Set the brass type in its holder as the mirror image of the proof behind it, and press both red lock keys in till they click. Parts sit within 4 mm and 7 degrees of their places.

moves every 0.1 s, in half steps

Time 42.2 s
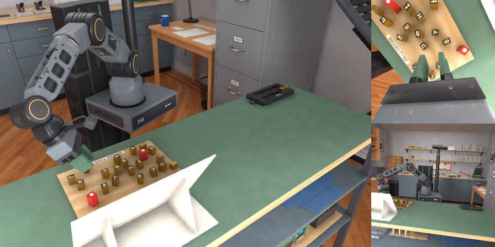C531 R432627407549587510520501402025e422555481

R480528482
hold
hold
R500500500
hold
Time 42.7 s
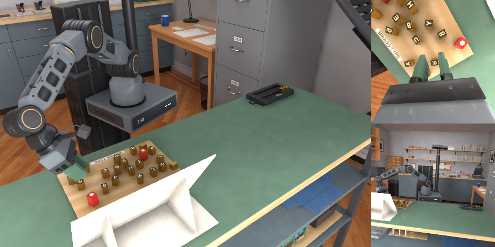C531 R430630405549587509519500402025e421558479

R498508500
R498516502
R498522502
R500522500
R500520500
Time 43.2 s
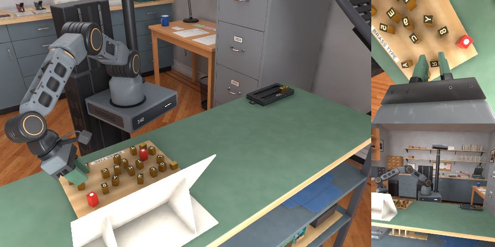C531 R429635405549587509519500402025e421560478

R500516500
R500512500
R502506500500500500475
hold
R500500500
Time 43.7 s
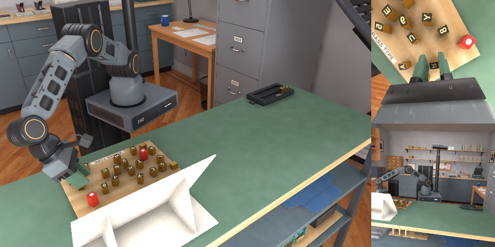C531 R430637405549587509519500402020e421561477

hold
hold
hold
R500496500
R500474500
R504448504
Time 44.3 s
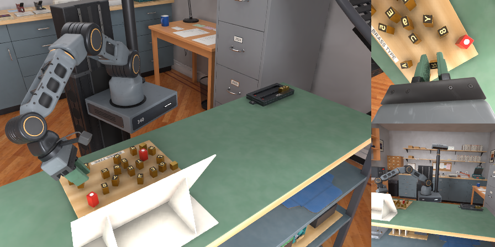C531 R430633405549587509519500402019e421560478

R531434525500498500500
R562438550502496500500
R586460569500494500500
R597484580500492500500
R601496584502492500500
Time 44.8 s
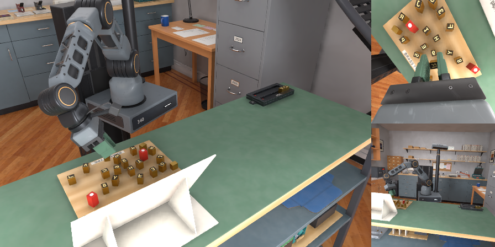C531 R449623422549587511523500403019e429544490

R601498584502492500500
R600498584500492500500
R600498584500492500500
R601500584502492500500
R601500584502492500500
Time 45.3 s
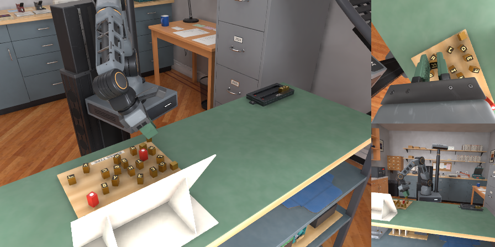C531 R476623445547587515530500405019e440533505

R601500584500494500500
R601500584500494500500
R601500582500492498500
R601498582500492498500
R601498584502492500500
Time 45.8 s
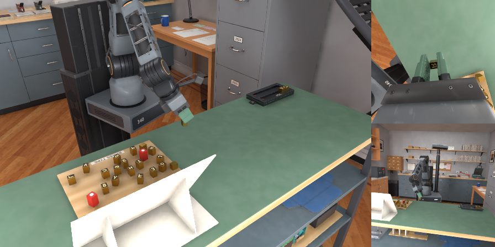C531 R503622468546587518537500407019e447529518

R601500584502492500500
R603500581500492498500
R603498583500492498500
R601498584500492498500
R601500582502494500500
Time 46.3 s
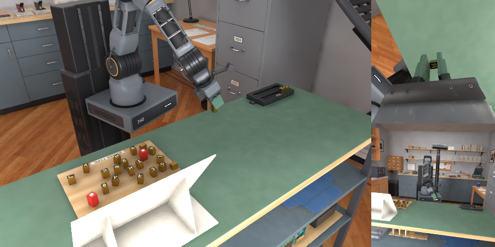C531 R530623491545587521543500410019e455529524

R603500581502494500500
R603500583500492498500
R603500583500492498500
R603498583500492498500
R603500581500492500500
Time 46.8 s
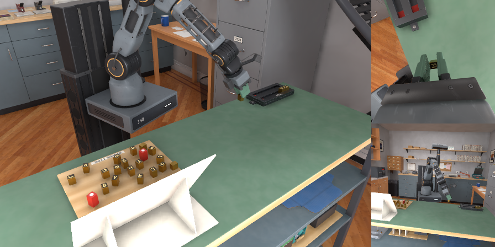C531 R554623512543587524549500413019e468533528

R603500581502492500500
R603500583502494498500
R603500583500494498500
R603498583500492498500
R603500583500492498500
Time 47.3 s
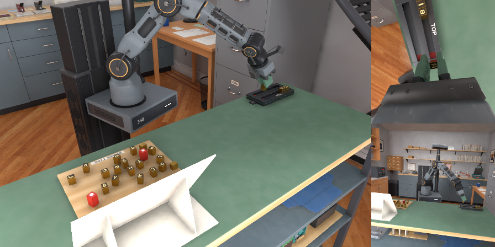C531 R584622537541587528556500417019e485543533

R601506582500492498500
R595516576502494498500
R572528557502496500500
R546534535
R522522516500498498500
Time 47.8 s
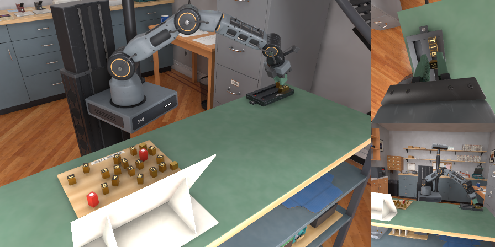C531 R602628553540587530559501419019e501560540

R506508503
R500500500
hold
R500502500
R500512500
R502522500
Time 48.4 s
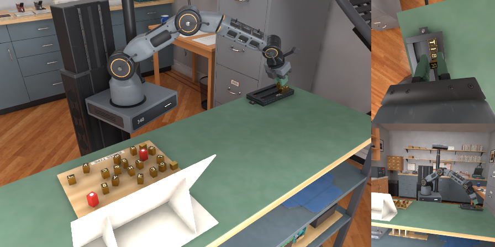C531 R602630553540587530559500420019e502561540

R502524500
R502520500
R500518500
R502516500
R500510500
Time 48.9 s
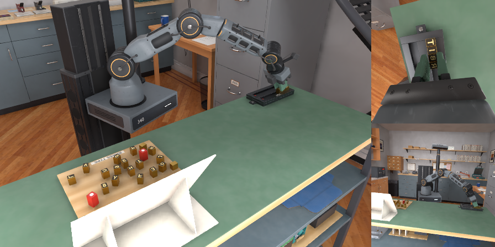C531 R603636553540587530560500420019e503564540

hold
hold
hold
R500500500500498500510
R500500500500498500506
hold
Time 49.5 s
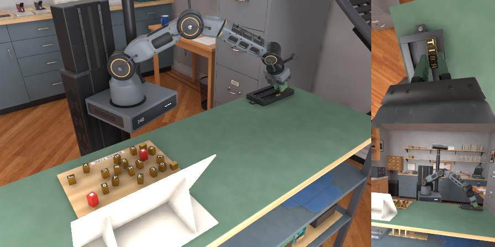C531 R603636553540587530560500420025e503564540

hold
R500486500
R500458498
R482442480500506500500
R450446447500516500500
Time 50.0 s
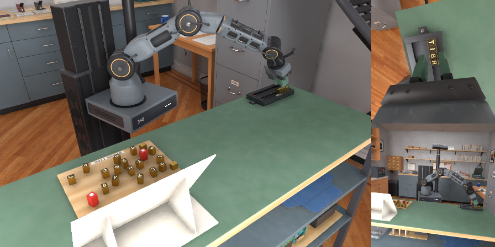C531 R601629551541587529559500419025e501559539

R425464420500522500500
R414482407500524500500
R409496401500526502500
R409500401500526502500
R409502401500526500500
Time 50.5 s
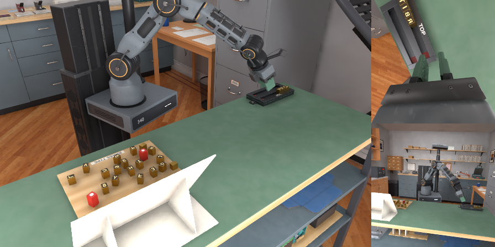C531 R579623526546586520539500408025e483541532

R409502401498526500500
R407502401498526502500
R407502401500526502500
R407502401500526502500
R409500401500526502500
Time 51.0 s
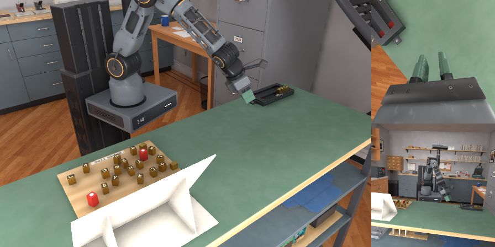C531 R555624499550586508516500401025e467533526

R409500401498526500500
R409502401498526500500
R407502401500526502500
R407502399500526502500
R407502399500526502500
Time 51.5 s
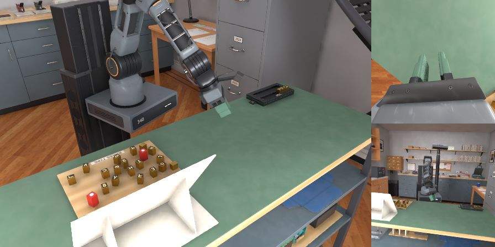C531 R531624472550586496492500400025e457530521

R409502401500526500500
R407502401498528500500
R407502399498528502500
R407500399500526502500
R407500399500526500500
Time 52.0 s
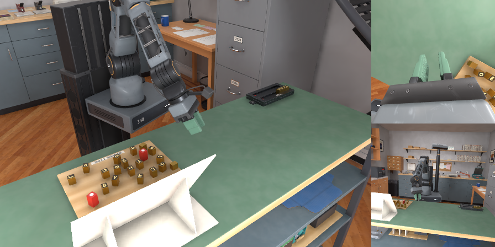C531 R506623445548587484468501405025e450531514

R407506401498526500500
R409512405498526502500
R423522418500522502500
R448534443500516500500
R473532469
